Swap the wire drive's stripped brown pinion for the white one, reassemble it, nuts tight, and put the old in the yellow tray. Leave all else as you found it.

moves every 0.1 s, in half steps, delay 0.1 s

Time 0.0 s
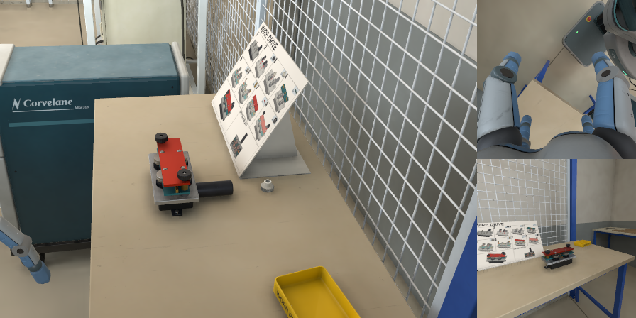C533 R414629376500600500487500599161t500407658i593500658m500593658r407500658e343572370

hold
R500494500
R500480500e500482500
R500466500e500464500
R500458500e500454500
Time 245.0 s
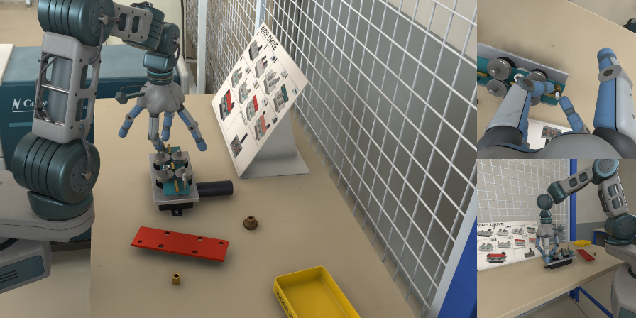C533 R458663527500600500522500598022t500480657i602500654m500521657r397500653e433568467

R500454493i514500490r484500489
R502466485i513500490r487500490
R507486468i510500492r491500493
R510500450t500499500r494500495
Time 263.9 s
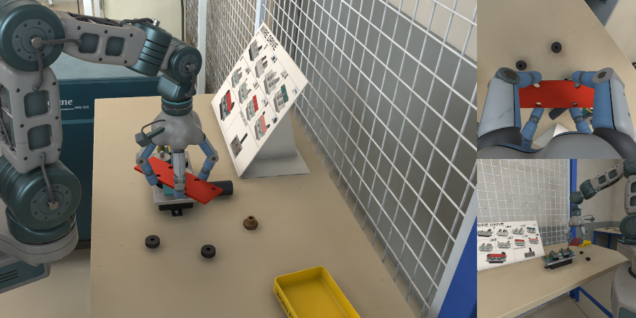C533 R473655477500600500487500599080t500451657i549500657m500550657r450500657e423563431

R489498556500536500500
R490498557500536500500
R490500557500536500500e519504528
R490500557501536502500
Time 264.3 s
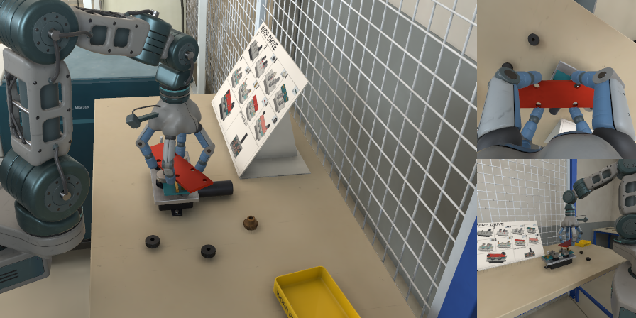C533 R470655489500600499513501599080t500451657i549500657m500550657r450500657e426563438

R488500554503536501500
R490502557502536499500
R489508556500536500500
R491510552500534500500
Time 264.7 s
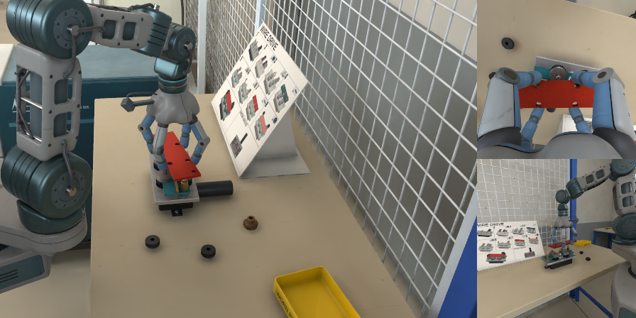C533 R468655500500600500536500593080t500451657i549500657m500550657r450500657e429564445

R493510539502524499500
R495510524502514499500
R496506509
R499502503501502502500
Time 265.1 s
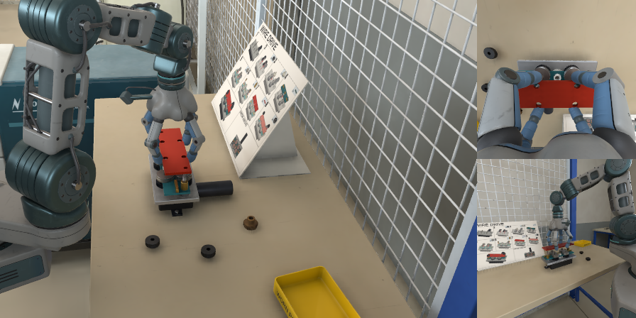C533 R467658508500600500553500585080t500451657i549500657m500550657r450500657e431565452

hold
R500498500500500500500
hold
hold
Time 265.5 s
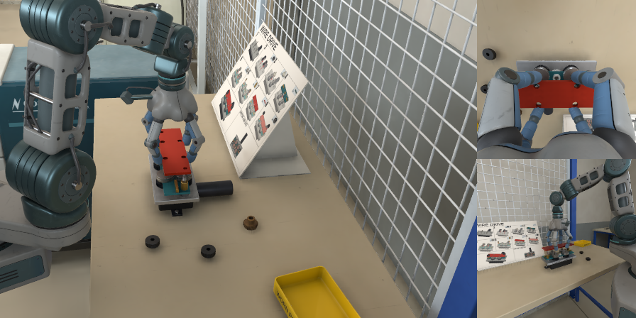C533 R467658509500600500554500584080t500451657i549500657m500550657r450500657e431565452

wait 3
R499504498
R498510497500502500500
R499512498
R500508500
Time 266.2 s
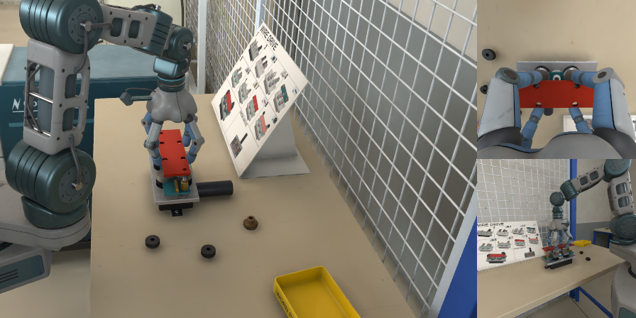C533 R467659508500600500554500584080t500451657i549500657m500550657r450500657e431565452

R500506500
R500506500
R500504500
hold
